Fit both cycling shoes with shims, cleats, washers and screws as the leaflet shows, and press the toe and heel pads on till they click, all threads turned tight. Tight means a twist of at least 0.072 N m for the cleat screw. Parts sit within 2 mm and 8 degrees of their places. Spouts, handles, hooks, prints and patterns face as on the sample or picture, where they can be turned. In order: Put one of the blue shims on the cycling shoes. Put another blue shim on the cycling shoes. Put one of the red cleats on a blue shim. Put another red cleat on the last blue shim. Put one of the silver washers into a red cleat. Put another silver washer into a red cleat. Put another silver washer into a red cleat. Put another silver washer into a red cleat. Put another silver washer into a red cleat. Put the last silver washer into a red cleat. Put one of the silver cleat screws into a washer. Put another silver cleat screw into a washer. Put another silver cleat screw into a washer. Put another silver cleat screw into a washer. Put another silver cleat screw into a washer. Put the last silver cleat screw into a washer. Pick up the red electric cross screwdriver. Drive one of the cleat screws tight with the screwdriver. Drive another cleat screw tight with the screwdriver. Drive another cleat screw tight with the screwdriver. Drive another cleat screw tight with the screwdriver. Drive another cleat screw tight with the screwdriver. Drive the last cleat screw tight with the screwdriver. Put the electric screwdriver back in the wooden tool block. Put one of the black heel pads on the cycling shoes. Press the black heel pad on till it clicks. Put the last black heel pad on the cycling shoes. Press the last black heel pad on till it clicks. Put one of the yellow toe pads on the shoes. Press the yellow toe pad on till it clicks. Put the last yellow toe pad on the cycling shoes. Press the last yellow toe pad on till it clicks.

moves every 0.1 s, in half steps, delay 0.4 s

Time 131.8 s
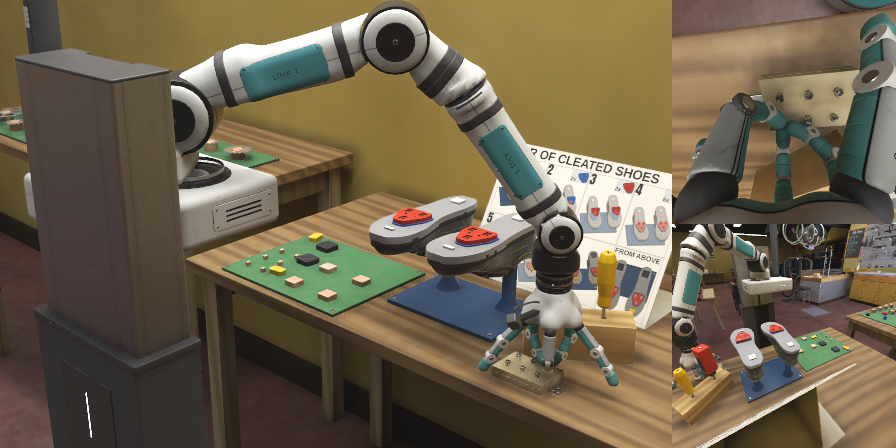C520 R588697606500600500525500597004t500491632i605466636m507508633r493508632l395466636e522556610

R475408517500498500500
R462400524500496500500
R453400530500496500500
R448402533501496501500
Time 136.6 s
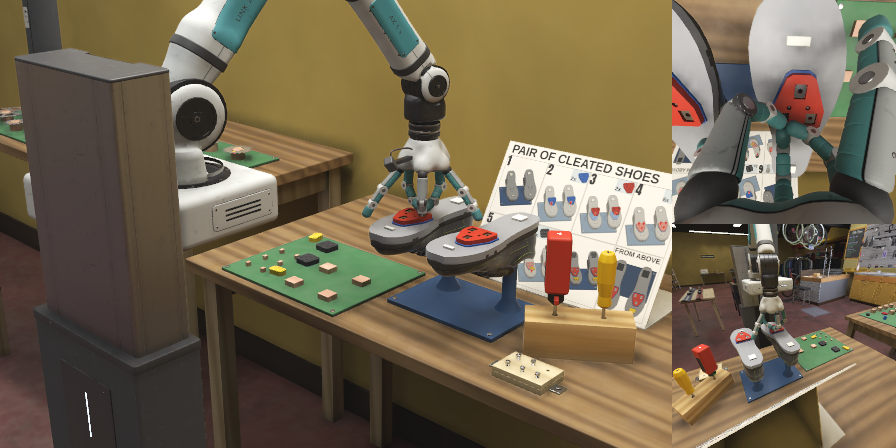C520 R539652678500600500512500599004t500491632i604466636m507508633r493508632l396466636e482513641

Rt500499500m500501500r500501500
Rm501501500r499501500
Rt500497500i502499499m501502500r499502500l498499499
Rt500495501i505498496m502503500r498504500l495498496
Ri506498495r499503500l494498495
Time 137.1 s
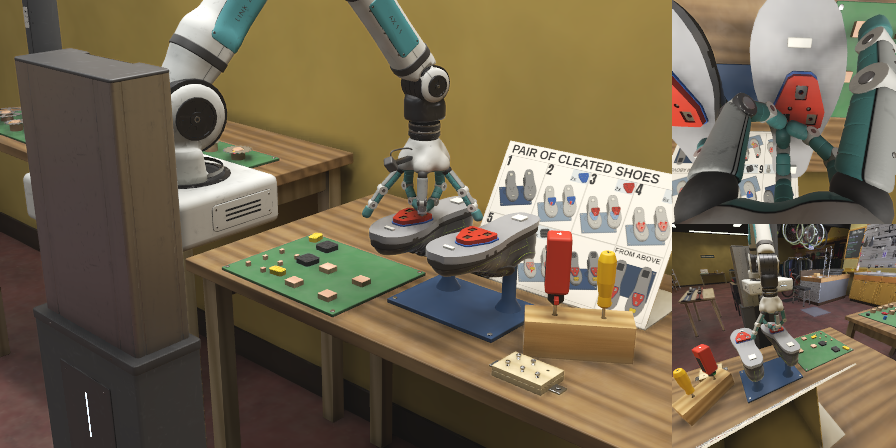C520 R539652677500600500512500599004t500491632i604466636m507508633r493508632l396466636e482513641

Ri504499496m501502500
Rl494498494
Rl496499497
Rl496499496
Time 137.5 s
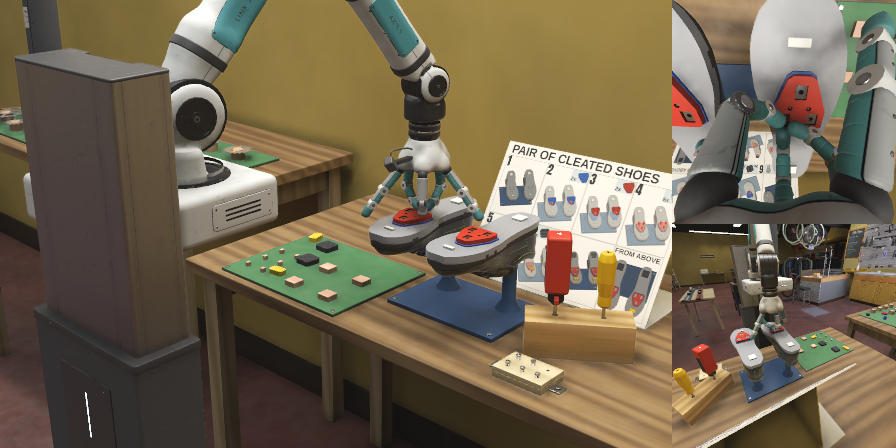C520 R539652677500600500512500599009t500488632i607465635m508510633r492510632l393465635e482513641

Rl496499496
hold
Rt500498500m500501500r499501500
R499488499m501502500r499502500
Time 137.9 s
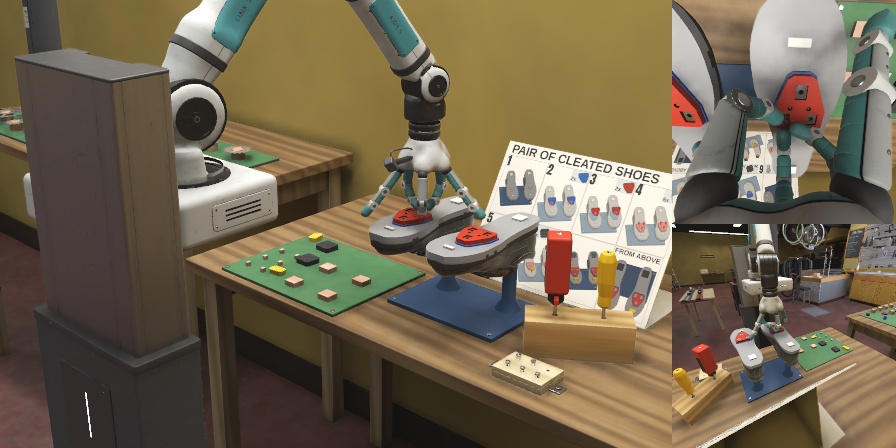C520 R539652677500600500512500599013t500486633i607465635m509512633r491512633l390464632e482513641

R501476493
R510472467
R521476439
R531484415500502500500
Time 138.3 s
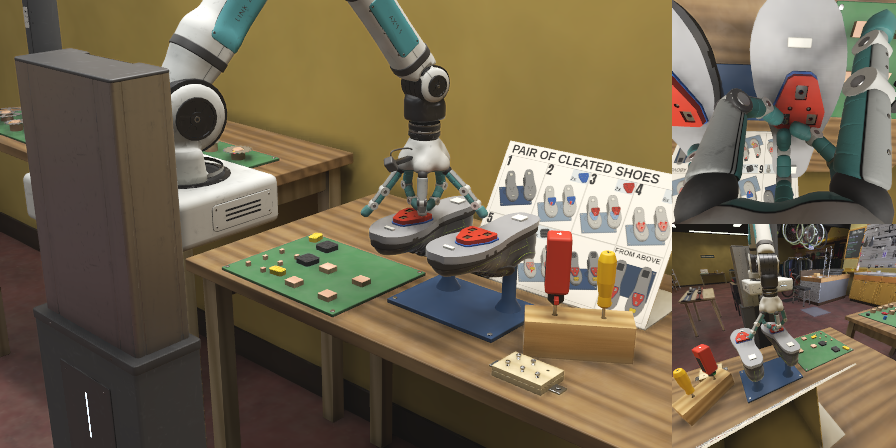C520 R539652677500600500512500599014t500485633i607465635m509512633r491512632l387464629e482513641

R535492399
R538496394500504500500
R539496392499506499500
R541500394499506499500
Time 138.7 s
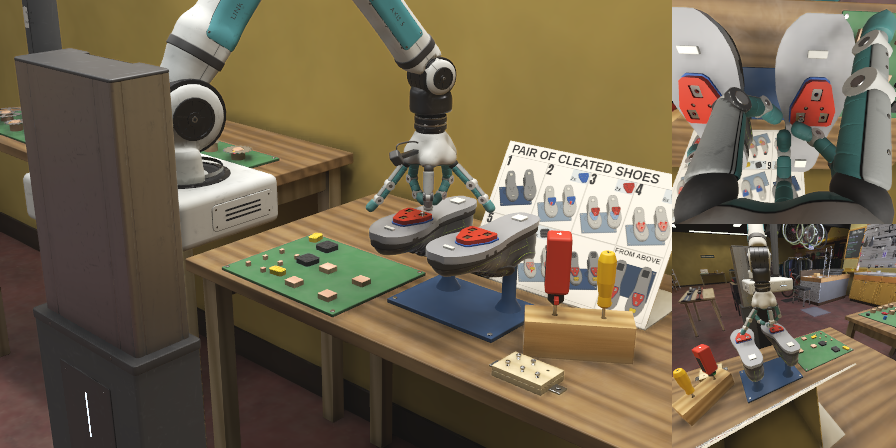C520 R544646666500600500512500599017t500484633i607466635m510514633r490513633l387464629e480510635

R541506397
R542514398500504500500
R544522399499506499500
R548532407499506499500
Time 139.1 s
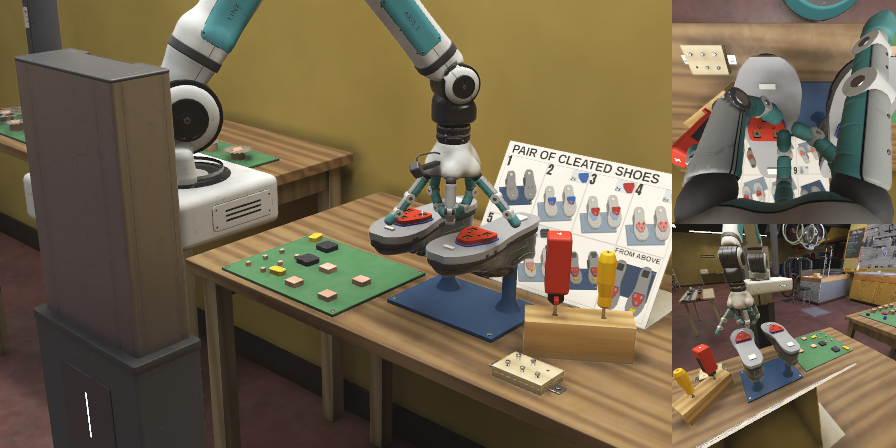C520 R551646647500600500515500599017t500484633i607466635m510514633r490513633l387464629e482510628

R549542414
R552556422499504499500
R554568432499506499500
R552578445
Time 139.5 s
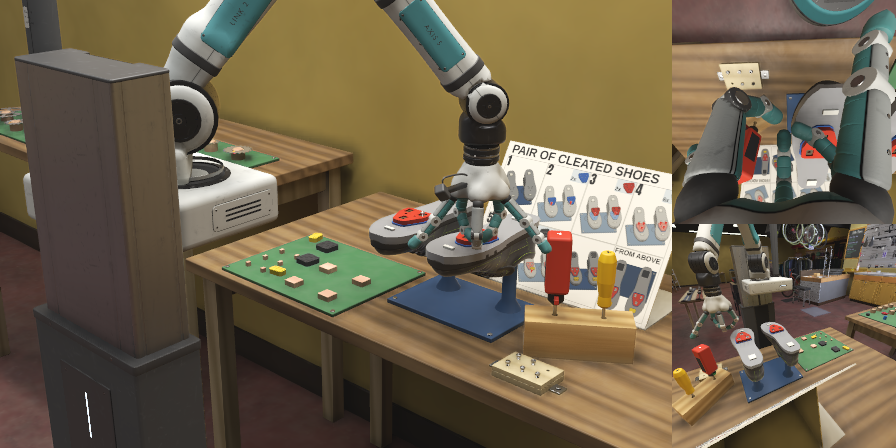C520 R562651623500600501519499598017t500484633i607466635m510514633r490513633l387464629e491515617

R551584455499504499500
R547588462499504499500
R538588467499504499500
R525574477
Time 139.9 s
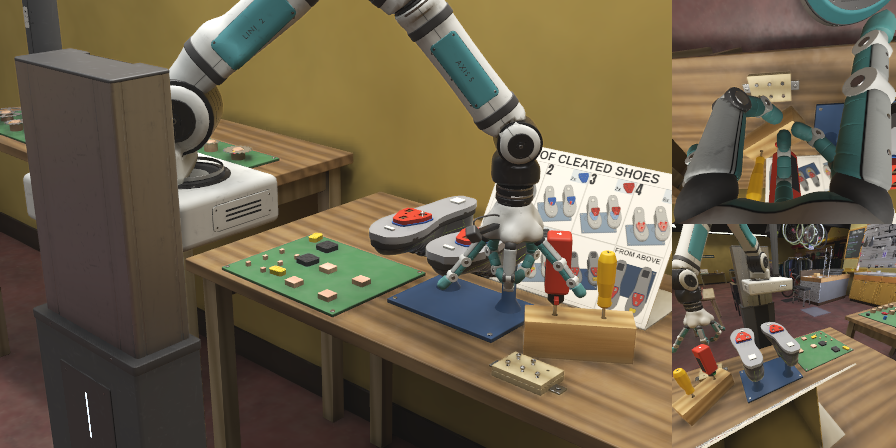C520 R573665608500600501522500598017t500484633i607466635m510514633r490513633l387464629e505527611

R513554487
R504532496
R499516499
hold
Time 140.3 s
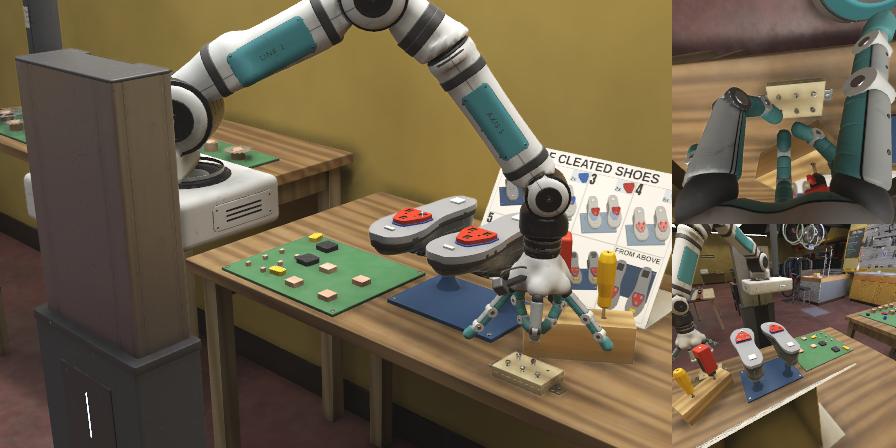C520 R582682601499600500524500597017t500484633i607466635m510514633r490513633l387464629e514540607

hold
hold
hold
hold
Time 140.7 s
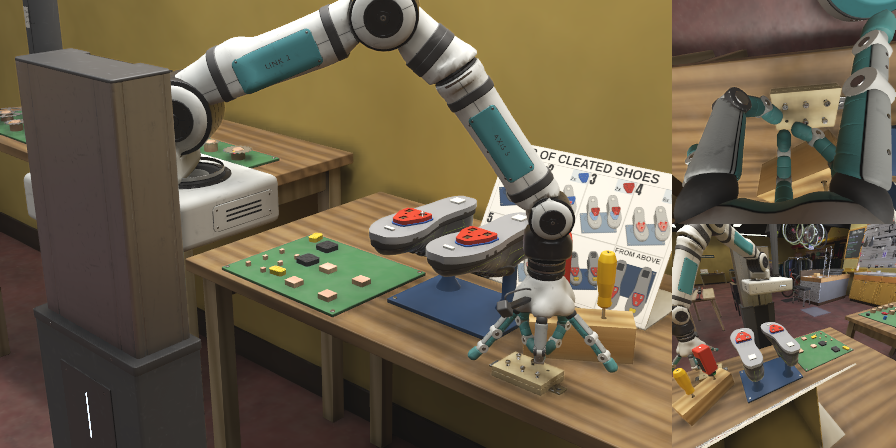C520 R583688600500600500524500597017t500484633i607466635m510514633r490513633l387464629e518547606

R497498503
hold
R496496501
hold
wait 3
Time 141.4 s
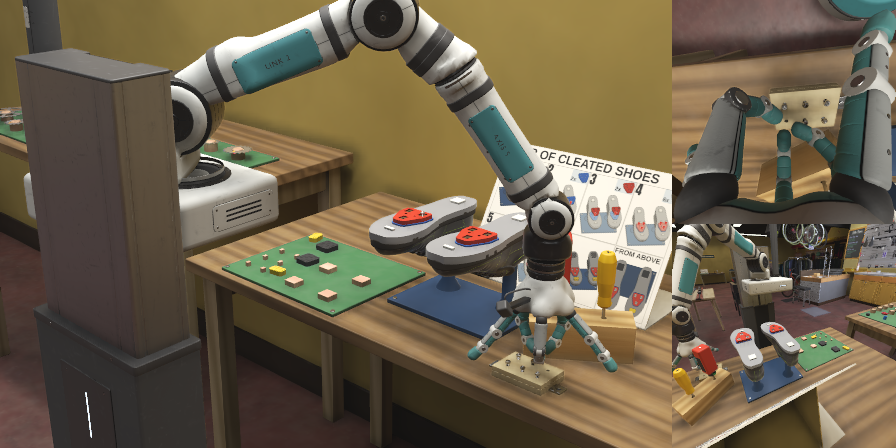C520 R583689600500600500524500597017t500484633i607466635m510514633r490513633l387464629e518547606

R497498500
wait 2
R497508500
R496520501
R496530501
R497532500
R499528499
R497520500
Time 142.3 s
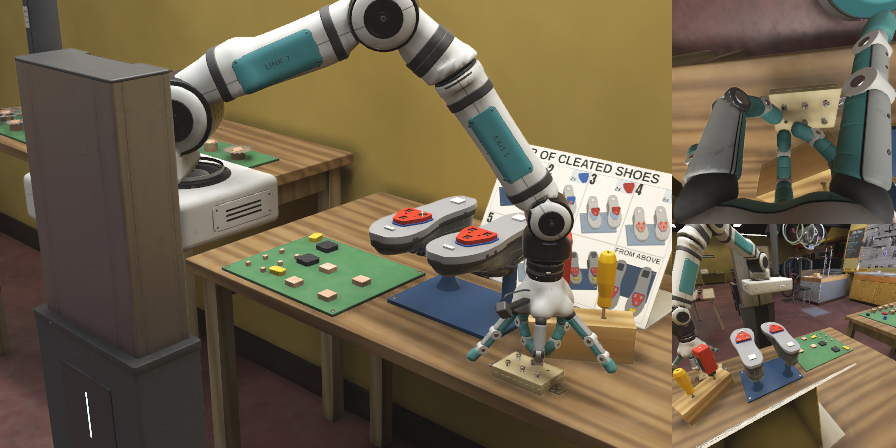C520 R582691600500600500524500597017t500484633i607466635m510514633r490513633l387464629e518549606

R497508500
hold
hold
Rt500504500i506498494m498497500r502497500
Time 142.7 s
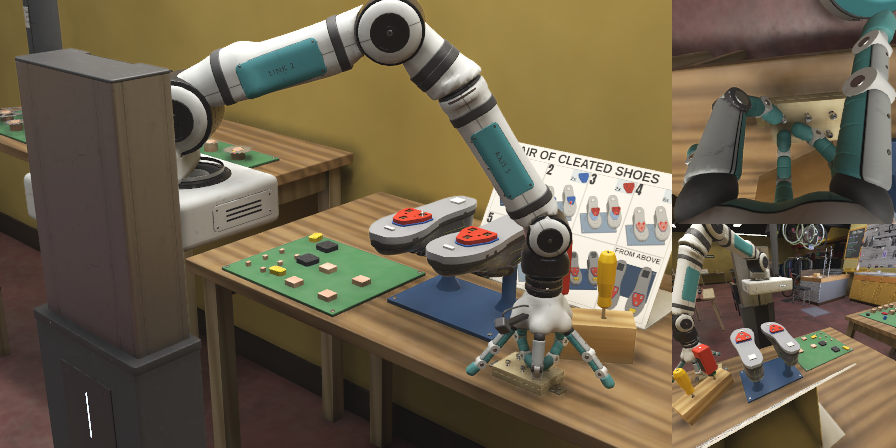C520 R583696600500600500524500597017t500484633i607466635m510514633r490513633l387464629e520553606

Rt500506500m497496500r503496500
Rm497496500r503496500
Rt500506500m497496500r503496500
Rt500506500m497496500r503496500
Rt500501499m496495499r502498499
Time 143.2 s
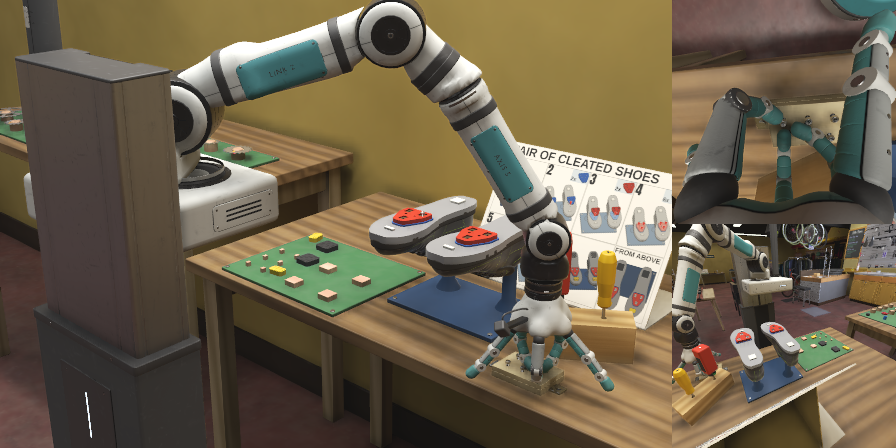C520 R582697600500600500524500597014t500486633i607465634m509513633r491512633l387464629e520554606

Rt500501498i504499496m498498498l501500501
Rt500502497i502499498r502498497l504501504
Ri501500499l505501505
Rt500502498m499499498r501499499l506502505
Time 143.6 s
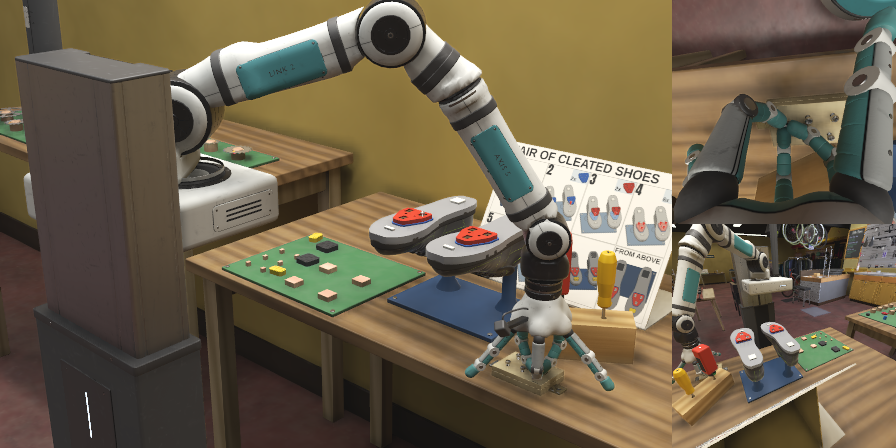C520 R583697600500600500524500597005t500492634i608465633m507509634r493509634l387464629e520554606

Ri501500499l503501502
hold
hold
R499494499
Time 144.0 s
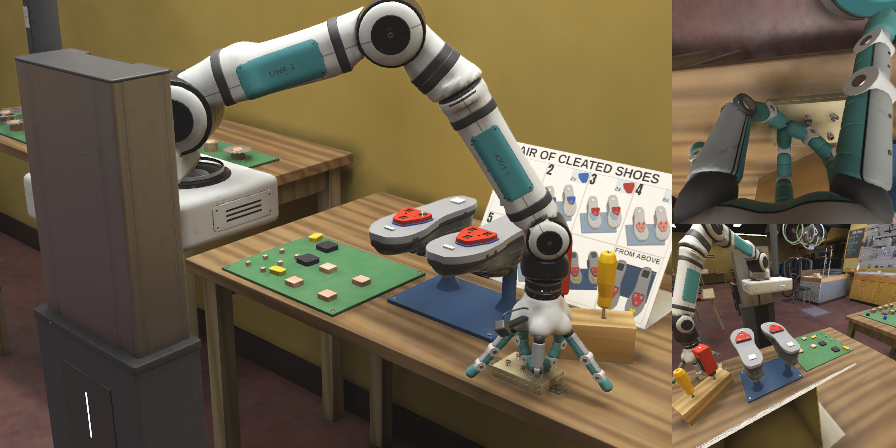C520 R583697601500600500524500597004t500491633i607466635m506508633r494509632l391465633e520554606

R499488499t500502499i502499498r500499500
R499480499
R497470500r501499499
R492444509500502500500
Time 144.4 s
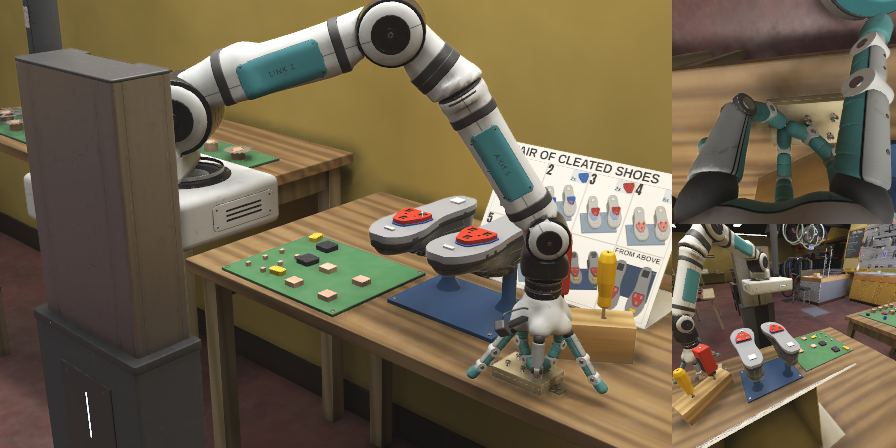C520 R582697601500600500524500597004t500491633i605466636m506508633r494509632l397466637e520553606

R483418520
R473406533
R465404541
R459406547
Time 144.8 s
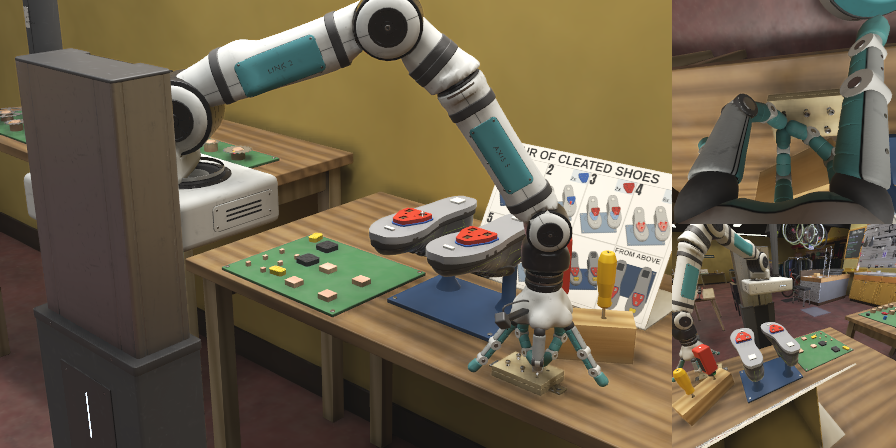C520 R582692600500600500525500597004t500492632i604466637m507508633r493509633l397466637e519551606

R456408550
R456412555501502501500
R456416561
R458422568
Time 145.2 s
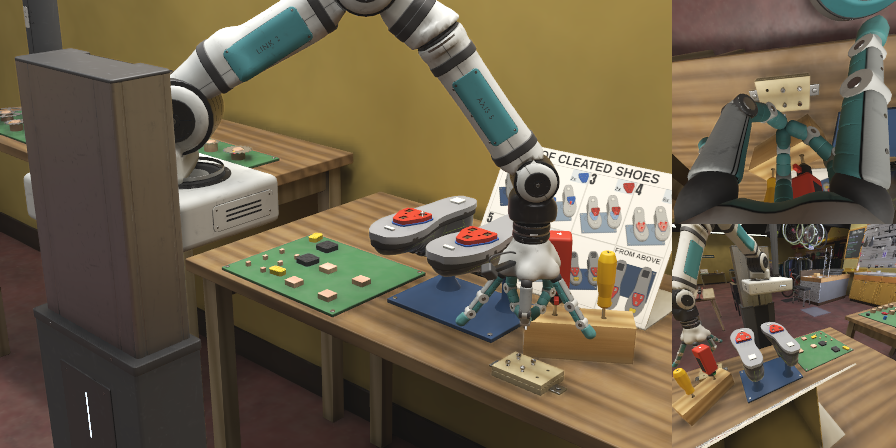C520 R576670609501600500525500597004t500492632i604466637m507508633r493509633l397466637e508531612

R461430576
R468446589
R475464599
R485482603501502501500
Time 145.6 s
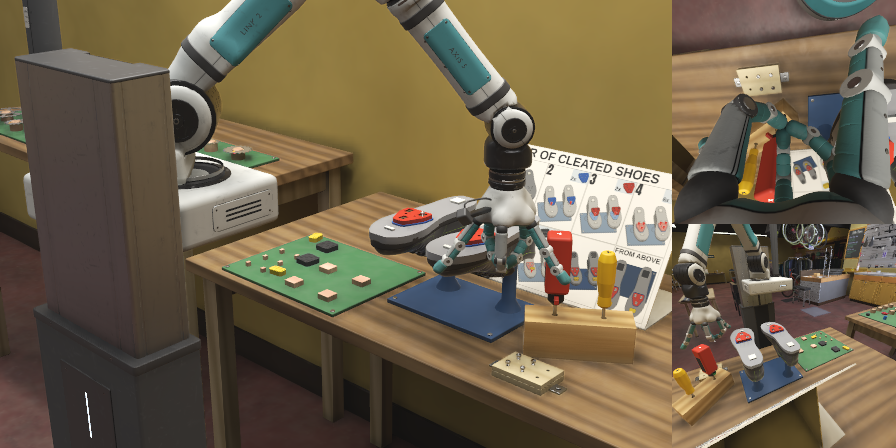C520 R568655620500600500526500597004t500492632i604466637m507508633r493509633l397466637e498520616

R492496602
R495506582
R495512557
R496510530
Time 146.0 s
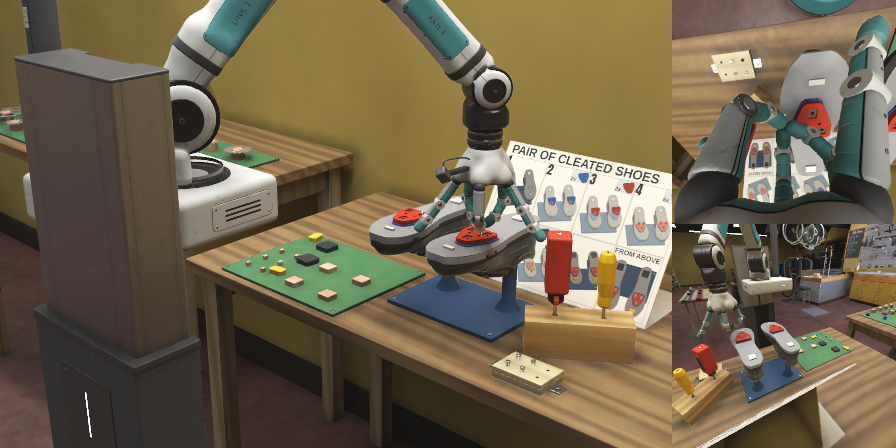C520 R562645640500600500526500596004t500492632i604466637m507508633r493509633l397466637e488513623

R497508511
R499504501
hold
hold
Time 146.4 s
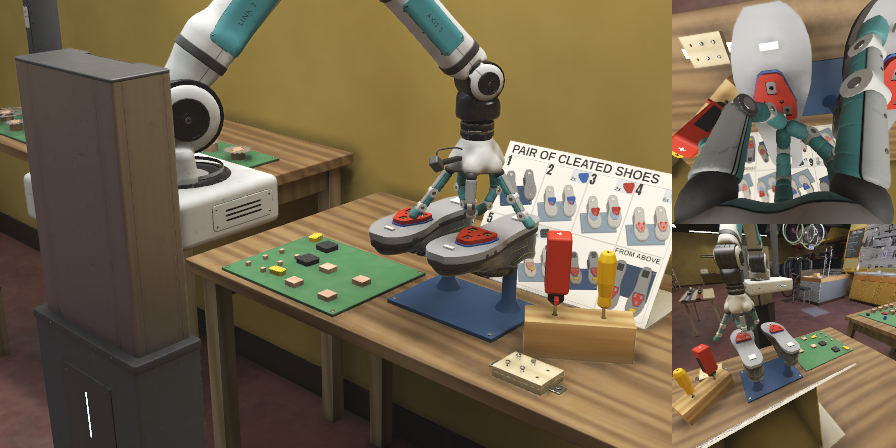C520 R561646656500600500527500596004t500492632i604466637m507508633r493509633l397466637e489515631

hold
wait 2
R500500497
hold
hold
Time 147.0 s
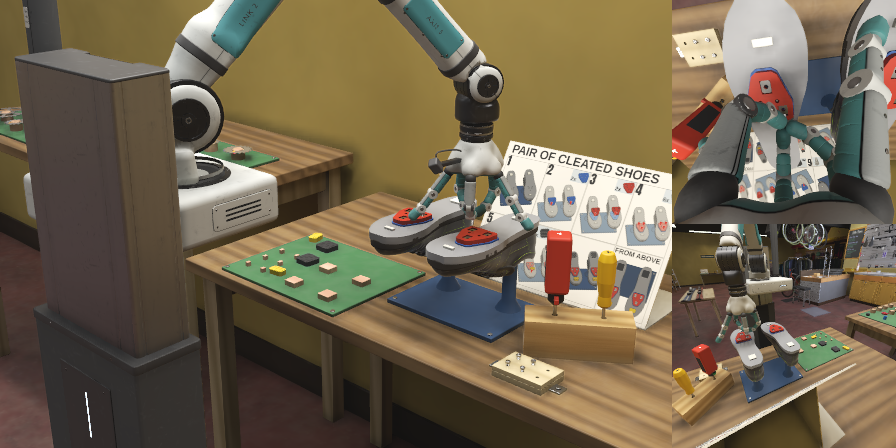C520 R561647657500600500527500596004t500492632i604466637m507508633r493509633l397466637e490516632

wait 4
R497504497
R497510497499500499500
R497514497
R497512497
R497510497
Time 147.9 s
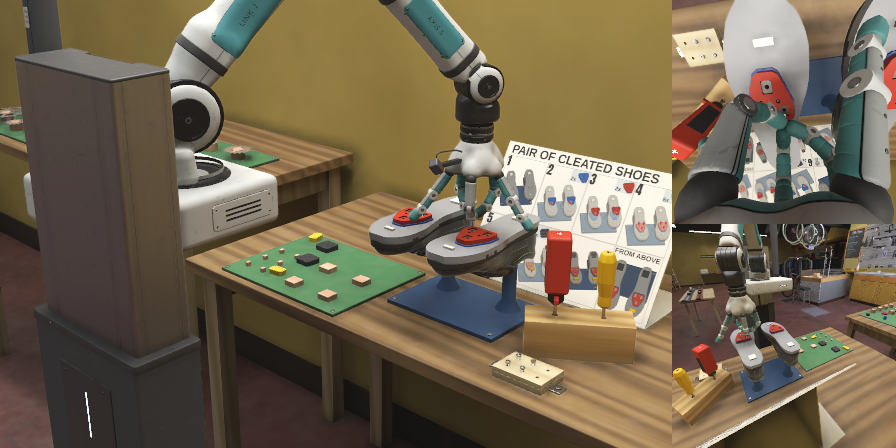C520 R561647657500600500527500596004t500492632i604466637m507508633r493509633l397466637e490516632

R499510499
hold
hold
hold
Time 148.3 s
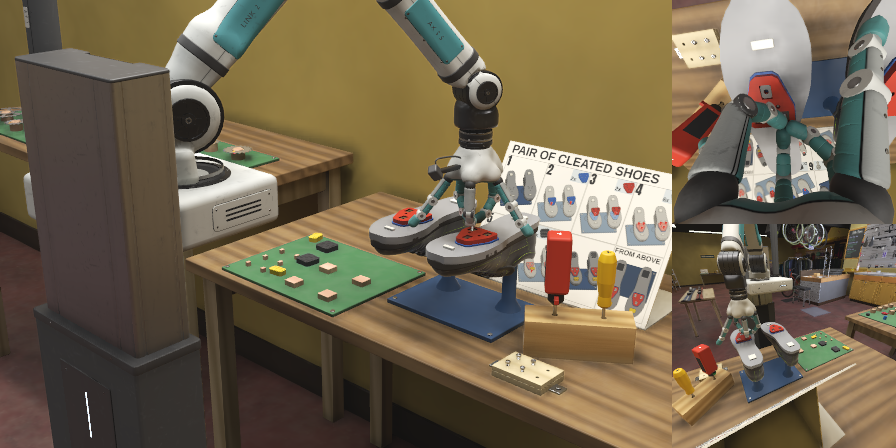C520 R561650656500600500527500596004t500492632i604466637m507508633r493509633l397466637e491517632

Ri503499498l496499497
Rt500501500i501500499m499500500r501500500l499500499
Rt500499500i499500500m500501500r500501500l501500500
Ri499500501m501501500r499501500l501500501
Rt500498500i498501502r499501500l502500502
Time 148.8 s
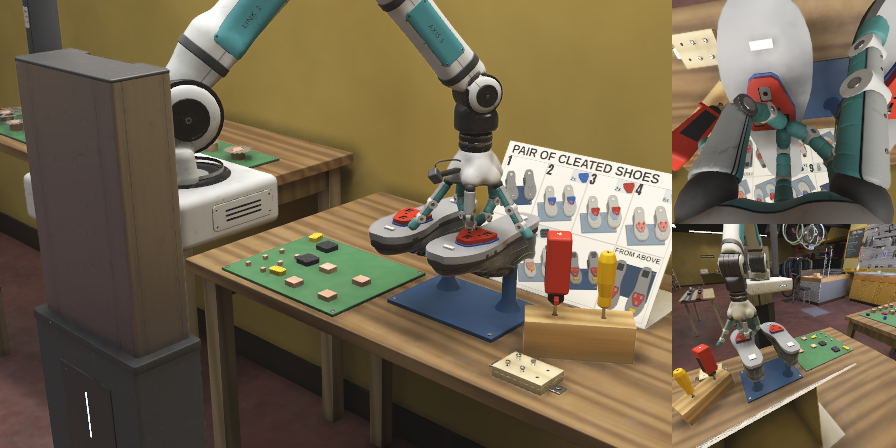C520 R561652656500600500527500596004t500492632i604466637m507508633r493509633l396466637e492518633

Rt500495500i503499498m502503500r498503500l498499498
Rt500494500i506498495l494498495
Rm501503500r499502500l492498493
Rt500498500i505498496r500501500
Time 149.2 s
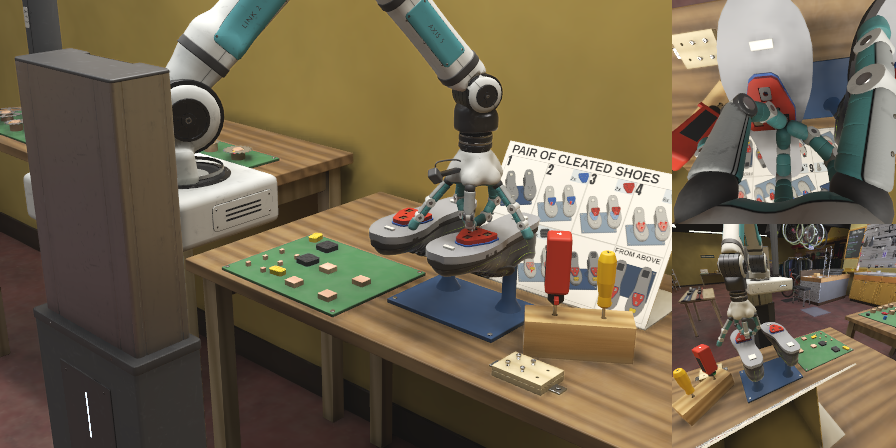C520 R561652656500600500527500596006t500491633i604466637m508509633r492509633l396466637e492518633

Ri504499496l494498494
Ri503499497l494498494
Ri504499496l493498494
Ri504499496
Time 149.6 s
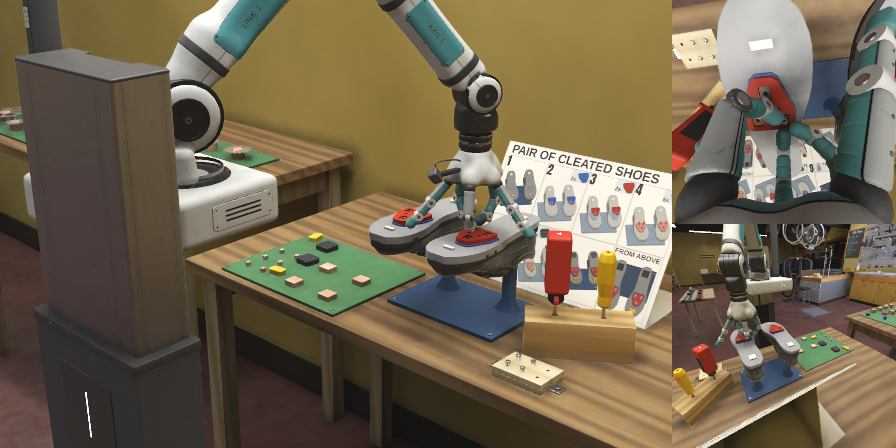C520 R561652656500600500527500596014t500485633i609465632m509512633r491512633l392465634e492518633

Rl496499496
hold
R499496499t500498500m501501500r499501500l498499498
R499486499
R499474496t500499500
R499462476r500501500l499500499
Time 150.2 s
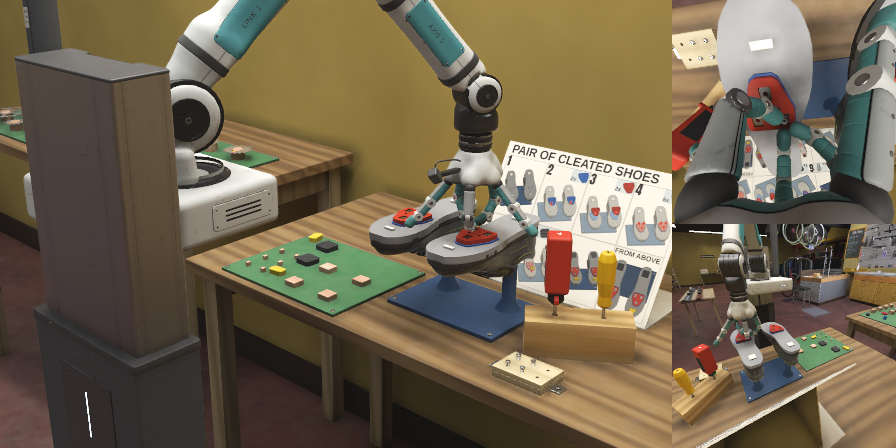C520 R561652656500600500527500596014t500485633i610465632m509512633r491512633l388464630e492518633

R497456452500502500500
R496466425500506500500
R497486404500510500500
R504510397500510500500
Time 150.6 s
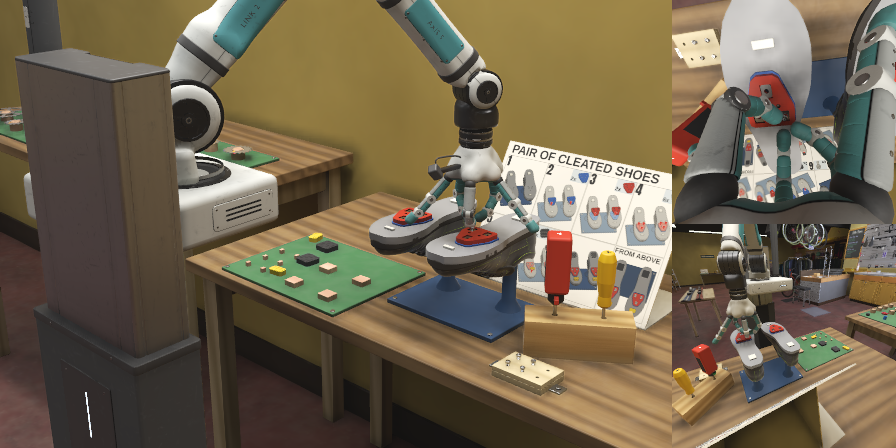C520 R561648656500600500527500596017t500483633i610465632m510513633r490513633l387463629e489515631

R514532401500510500500
R522552412500510500500
R528564424500512500500
R532574433500512500500
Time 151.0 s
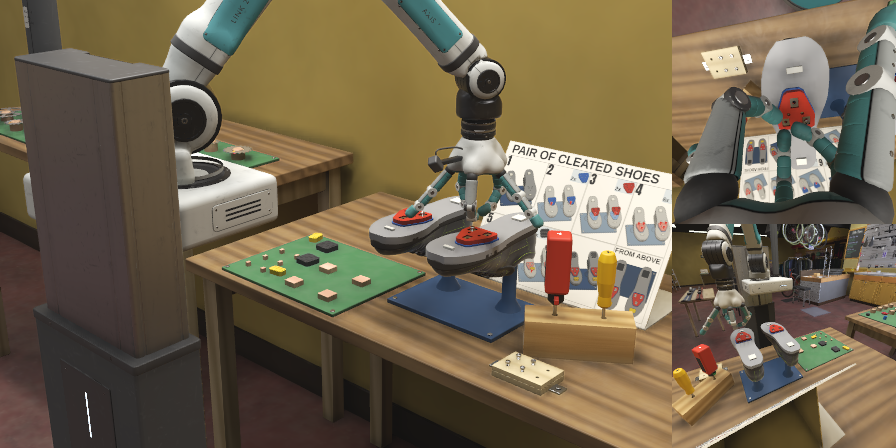C520 R560643642500600500531500595017t500484633i610465632m510513633r491513633l387464629e486512625

R538578442499510499500
R538582448499510499500
R537584452499510499500
R531586457499510499500
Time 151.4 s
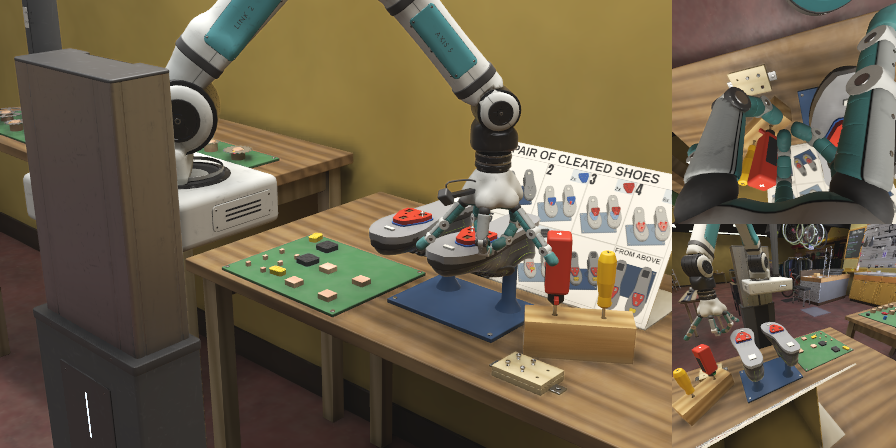C520 R566655621500600501539499592017t500484633i610465632m510513633r491513633l387464629e497520616

R527584465499508499500
R517570474
R507550487
R501528496500502497500
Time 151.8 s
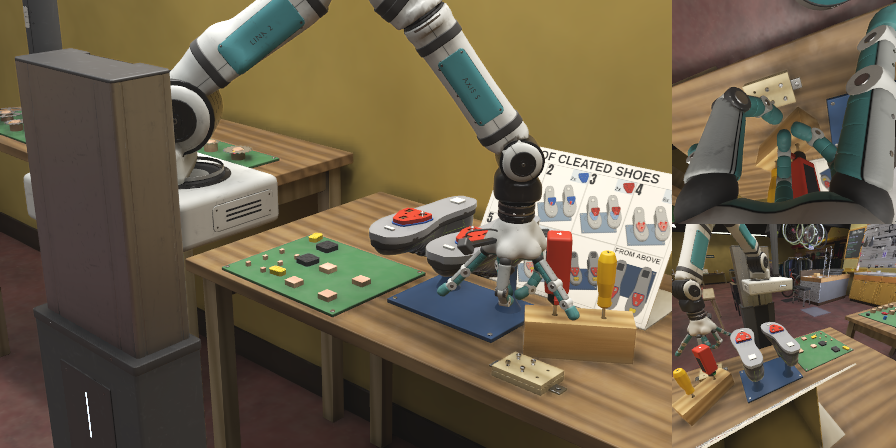C520 R574673610500600500546500589017t500484633i610465632m510513633r491513633l387464629e510534611

R499512499
R499502499
hold
hold
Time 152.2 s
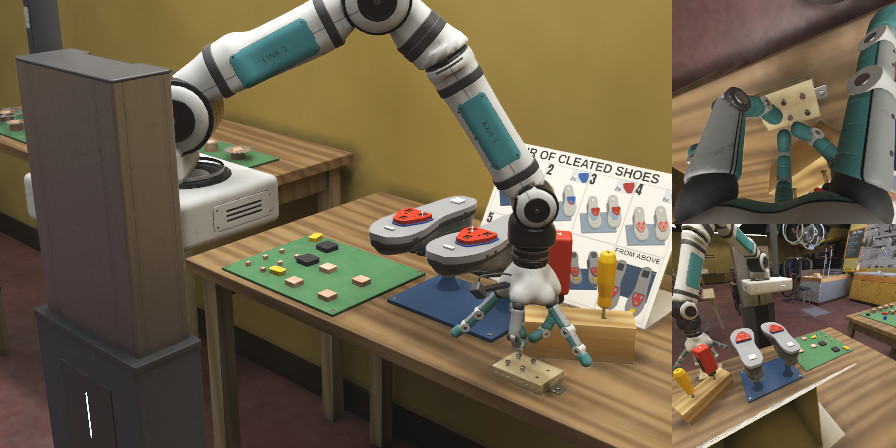C520 R577687605500600500549500587017t500484633i610465632m510513633r491513633l387464629e516544609

R497498500
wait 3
R497496503
hold
hold
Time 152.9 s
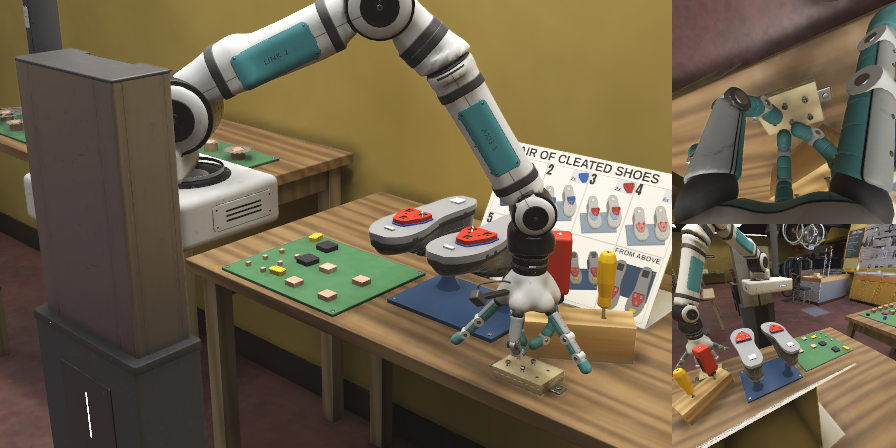C520 R577688605500600500549500587017t500484633i610465632m510513633r491513633l387464629e516544609

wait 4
R496510499
R496520499
R497530500
R497532500
R497528500
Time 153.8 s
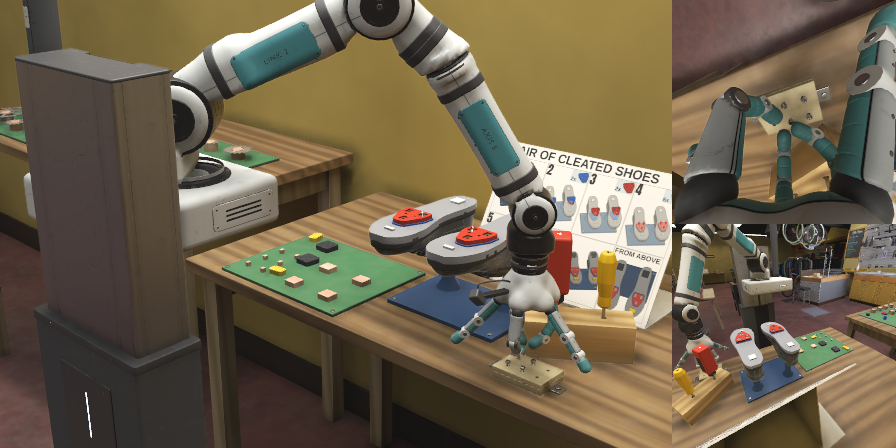C520 R577688606501600500549500587017t500484633i610465632m510513633r491513633l387464629e516544609

R497520500500500500500
hold
hold
R497498500t500502500m499499500r501498500
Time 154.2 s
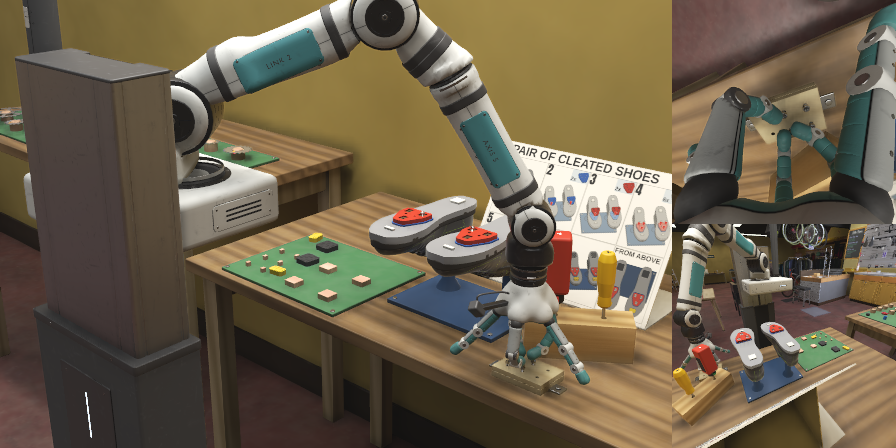C520 R577694606500600500549500587017t500484633i610465632m510513633r491513633l387464629e518548609

Rt500505500m497496500r503496500
Rt500505500r503496500
Rt500505500m497496500r503496500
Rt500505500m497496500r503496500
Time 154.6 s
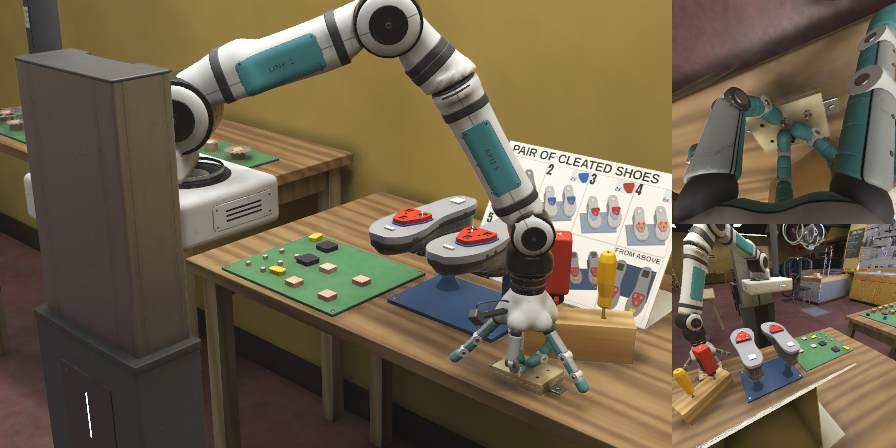C520 R577697606500600500549500587017t500484633i610465632m510513633r491513633l387464629e519550609

Rt500505500m496496500r503495500
Rt500501499i503499497m499499498r501499498
Rt500501498i501499499m498499497r502499497l503501503
Ri500499500l505501504
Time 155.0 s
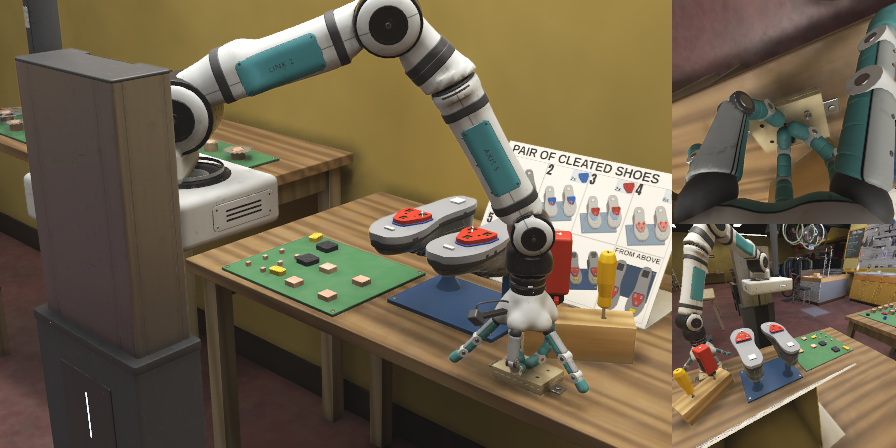C520 R577697606500600500549500587007t500489633i610465632m507510633r493510633l387464629e519550609

Ri499500501
Rm499500500r501499499
Rl504501503
hold
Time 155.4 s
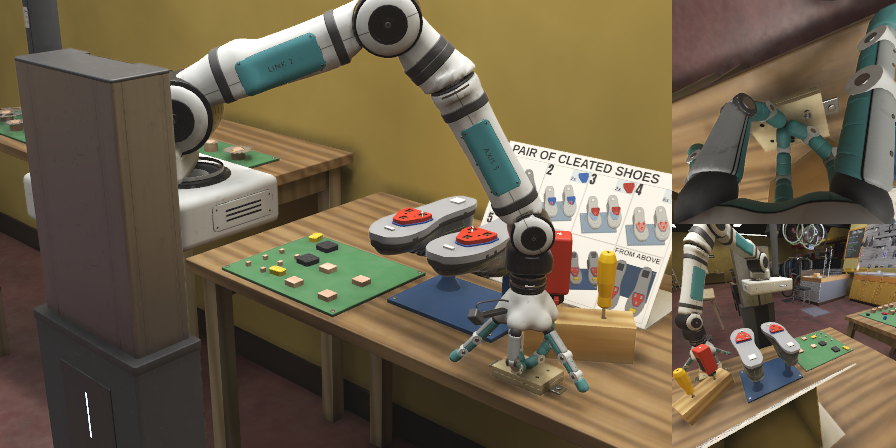C520 R577697606500600500549500587004t500490633i610465632m507508633r493508633l388464630e519550609

hold
R499494499
R499488499
R499480499i499501501m499499499l501501501
R499470501
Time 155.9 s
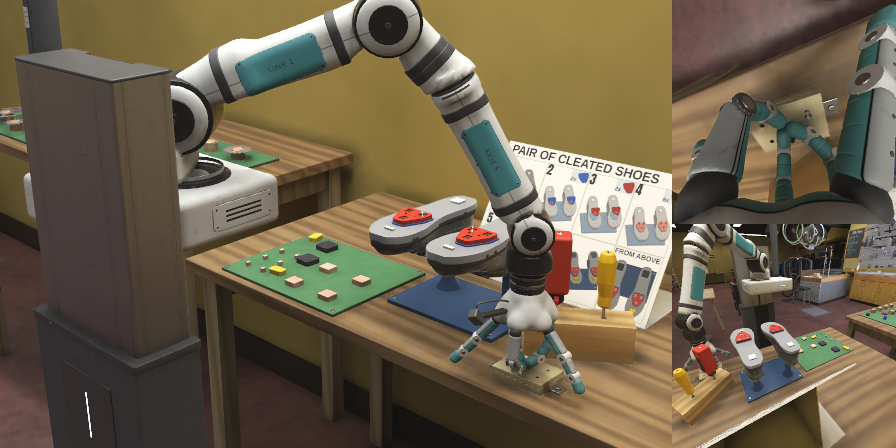C520 R577697606500600500549500587004t500491632i609465633m506508632r494508633l394465635e519550609

R493442507
R486416517r502499499
R477400528
R469398537500502500500
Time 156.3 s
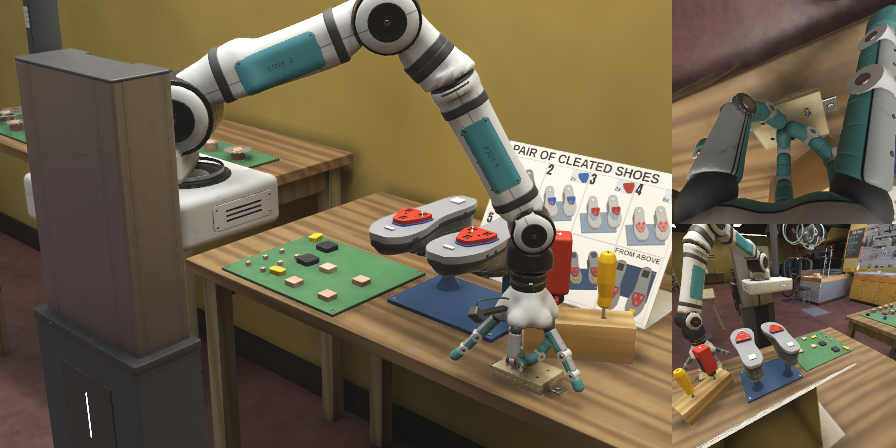C520 R577695605500600500549500587004t500491632i608465634m506508632r493508633l396466636e518548609

R466400543
R465402547
R465404552500502503500
R466408559
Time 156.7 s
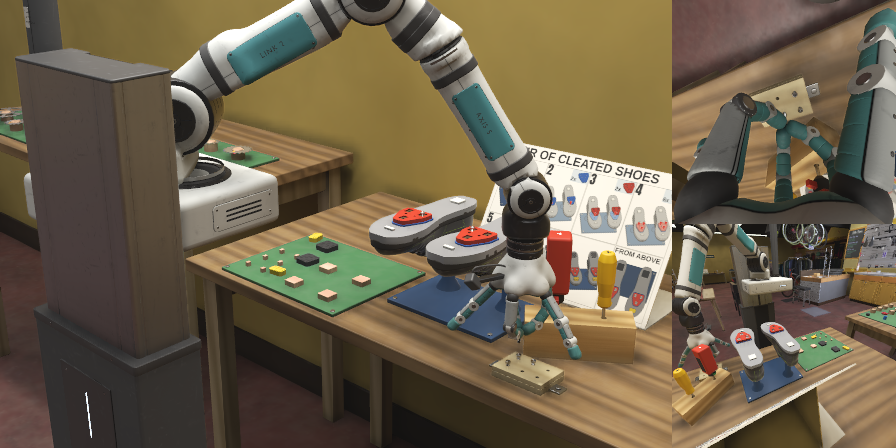C520 R575680609501600500549500587004t500491632i608465634m507508632r493508633l396467637e512536611

R473420572501502501500
R482434583
R495458596500502500500
R507482600500502500500
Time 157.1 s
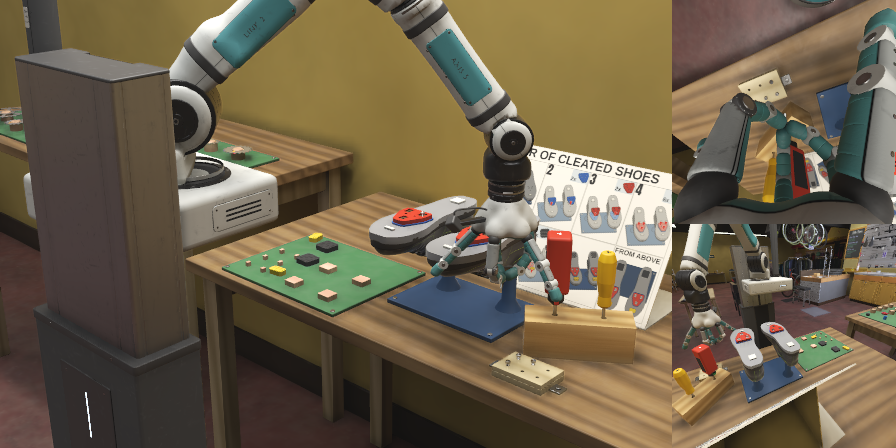C520 R567656621500600500551500586004t500491632i608465634m507508632r493508633l396467637e495518618

R512502585
R509510559
R504512530
R501508510
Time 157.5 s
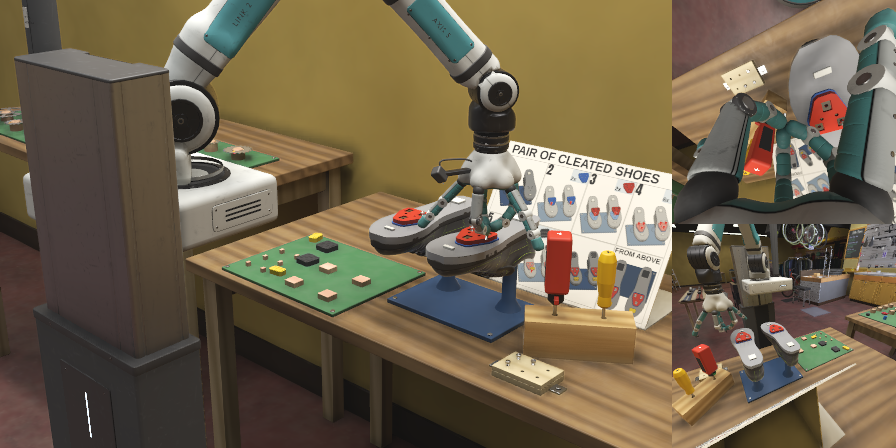C520 R564645639501600499552500585004t500491632i608465634m507508632r493508633l396467637e490515626

R500504500
hold
hold
hold
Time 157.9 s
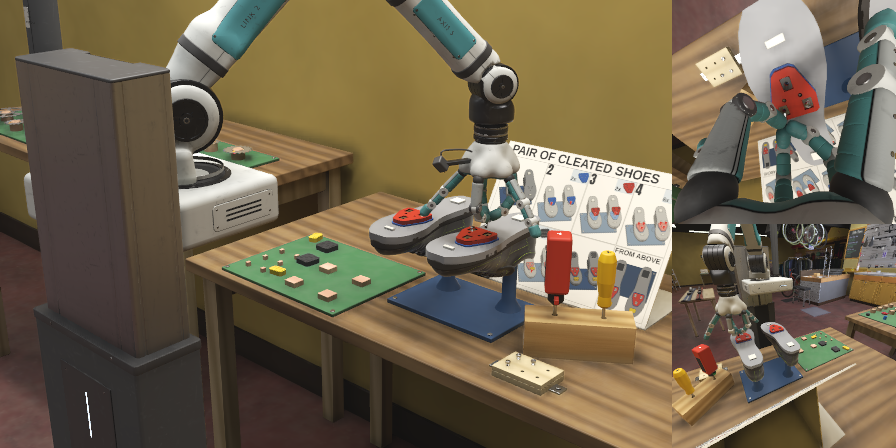C520 R566647651500600499552501585004t500491632i608465634m507508632r493508633l396467637e492517629

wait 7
R501506496
R504512496500502500500
R503514497
R499512499
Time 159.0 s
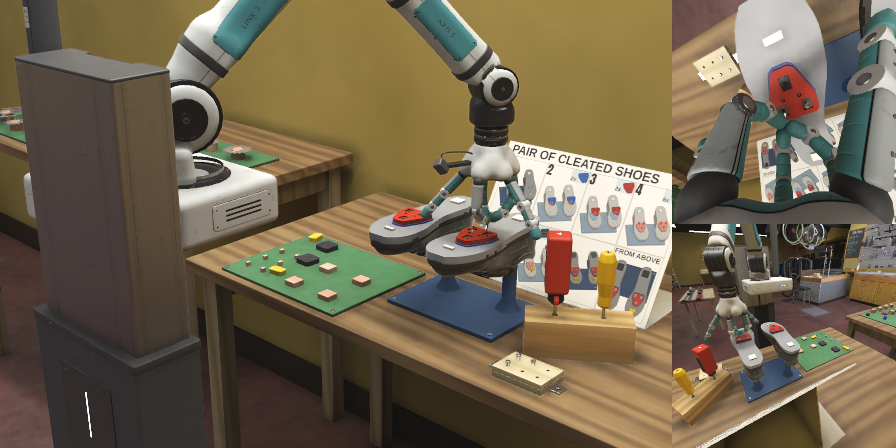C520 R567647651500600500552500585004t500491632i608465634m507508632r493508633l396467637e493518629

R497510500
R499508499
R499504499
hold
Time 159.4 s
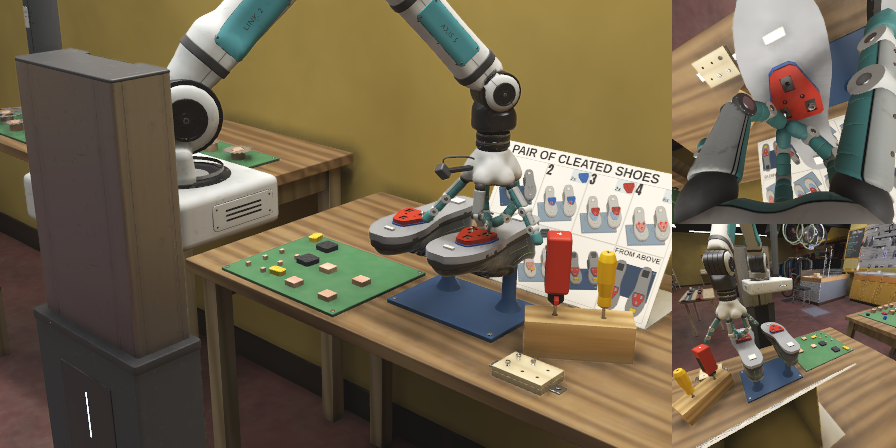C520 R567650650500600500553500585004t500491632i608465634m507508632r493508633l396467637e494519630

hold
R497498500
R496500501
hold
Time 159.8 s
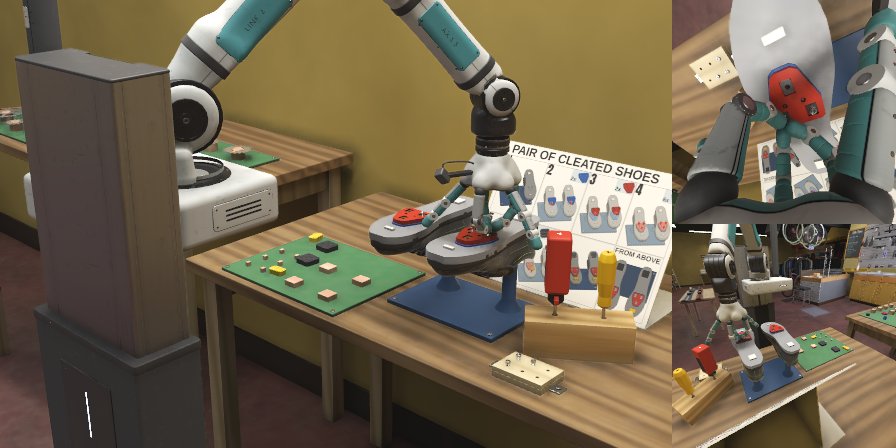C520 R567652650500600500553500585004t500491632i608465634m507508632r493508633l396467637e495520630

Rr501499499
Rm499500500
Rt500499500m500501500r500501500
Rm501501500r500501500
